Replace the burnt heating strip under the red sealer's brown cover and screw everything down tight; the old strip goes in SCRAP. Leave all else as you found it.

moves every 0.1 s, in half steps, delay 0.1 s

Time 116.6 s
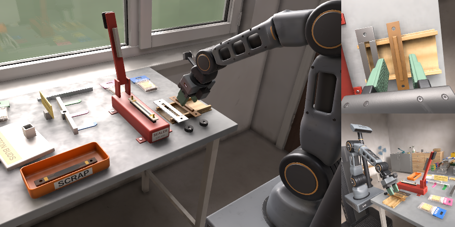C532 R519614458472588539581500558040e580530382

R494520508
R498520502
hold
hold
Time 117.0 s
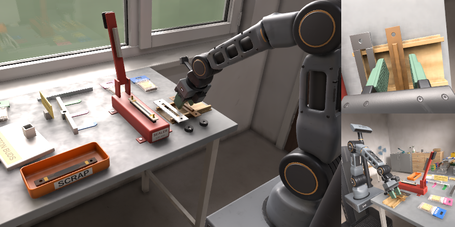C532 R518619460472588539581500558040e577531386

R500500500
R500500500500500500460
hold
hold
hold
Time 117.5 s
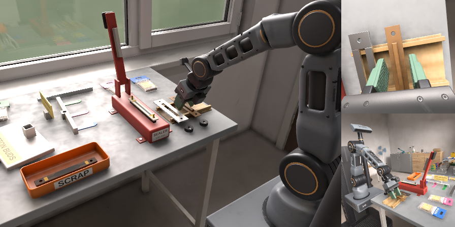C532 R518619460472588539581500558039e577531386

hold
hold
hold
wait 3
R494470496
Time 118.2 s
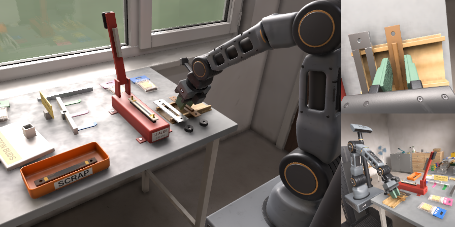C532 R518619460472588539581500558025e577531386

R481440487
R454438464
R428452447
R415458438
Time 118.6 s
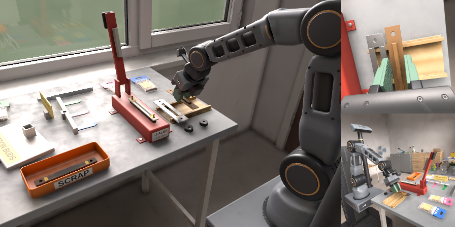C532 R513610457472587539581500558025e578530382

R419462440
R442472457
R463482474500498502500
R452488466
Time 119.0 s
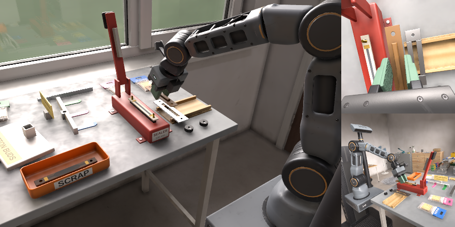C532 R497602445472587540582500558025e576530380

R436494453500498500500
R450510462
R475522481
R490518494
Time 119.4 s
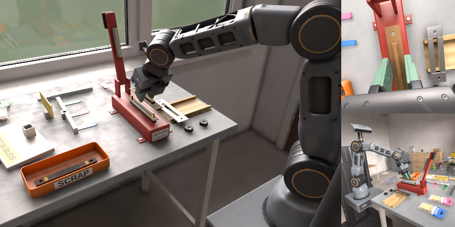C532 R486601437471587540581500559025e571531381

hold
R500500500
hold
R502500500
R502504500
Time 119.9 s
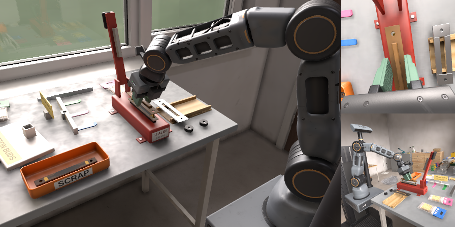C532 R484603436471587539581500559025e569532381

R502508498
R502510498
R502508500
R500506502
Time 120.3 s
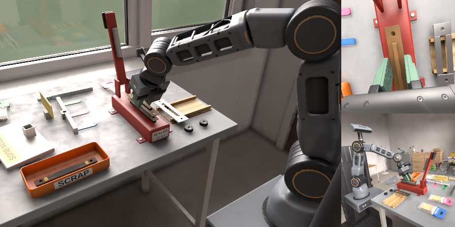C532 R485605436471587539581500559025e569532381

R498504504
R496504504
R496504504
R500504500
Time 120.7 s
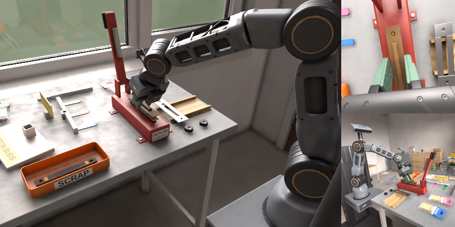C532 R484606436471587539581500559025e568532382

R502510500
R502512498
R502512498
hold
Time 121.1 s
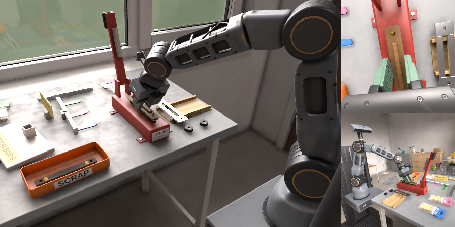C532 R485608436471587539581500559025e568532382

R500502500
hold
hold
R500502500500500500515
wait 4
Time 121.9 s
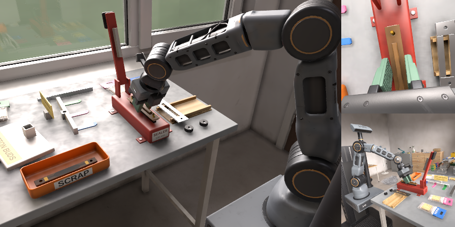C532 R485608436471587539581500559031e568532382

hold
hold
hold
R506470504
R518444509
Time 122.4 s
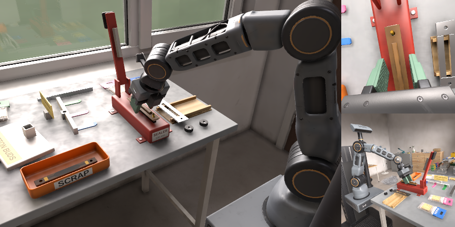C532 R485608436471587539581500559040e568532382

R551458524
R580492538500500500506
R590520542500502500500
R584540536500502500512
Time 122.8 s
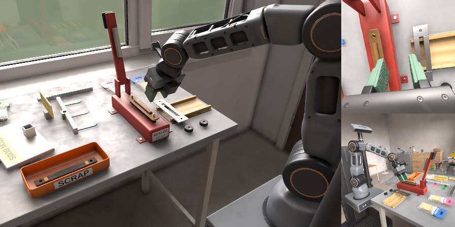C532 R498602442471587539581500559040e576530379

R559548525
R537544514500502498500
R518528505
hold
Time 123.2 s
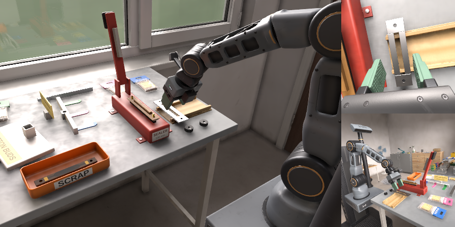C532 R509611447472587540581500558052e580530378

hold
hold
R489512515
R479522527
R481524525
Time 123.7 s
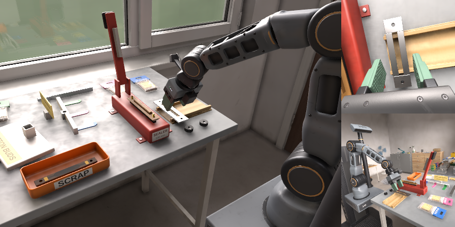C532 R509613448472587540582500558052e579530380

R491520514
R494520508
R498520502
R500512500
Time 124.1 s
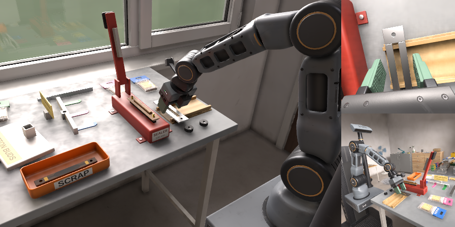C532 R506618452472587540582500558052e574531384

hold
hold
R500500500500500500460
R500500500500500500460
R500500500500500500460
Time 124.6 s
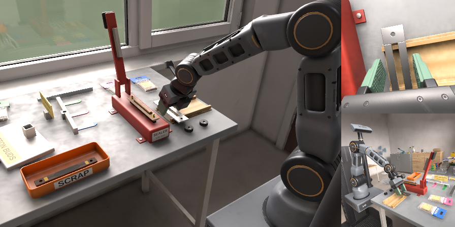C532 R506619452472587540582500558052e573532385

R500500500500500500460
R500500500500500500462
hold
hold
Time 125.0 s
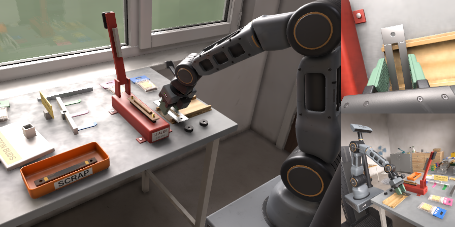C532 R506619452472587540582500558037e573532385

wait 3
R496474496
R492446492
R481424487
R471422479
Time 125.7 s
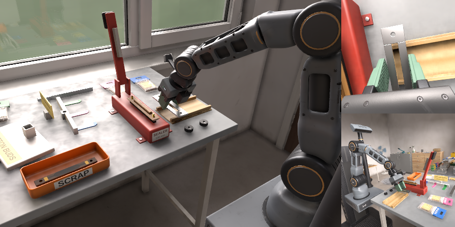C532 R504612451472587540582500558037e575531383

R450442464
R436470453500498500500
R436492455
R448502462
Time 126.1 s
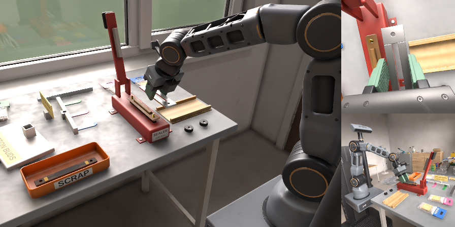C532 R493601442472587540581500558037e575531380

R459508470
R467510475
R481506487
hold
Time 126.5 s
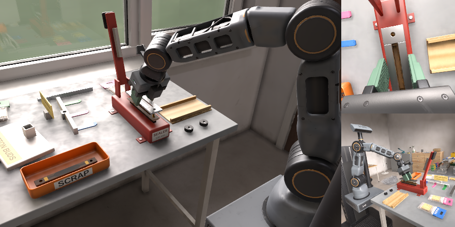C532 R484603436472587539581500558037e569532381

hold
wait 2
R502504498
R504510498
R502510498
